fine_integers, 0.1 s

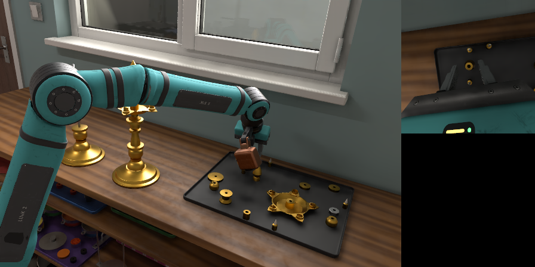R 595 -648 74, 39 -11 -92, -26 -97 0, 46. Base. Camera -474 -572 622, 90 9 -42, 13 -99 6
59471,-64776,7444,29942,-3932,6264,4582,0,0,0

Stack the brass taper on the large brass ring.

59467,-64813,5978,29946,-3920,6256,4582,2,11,-1
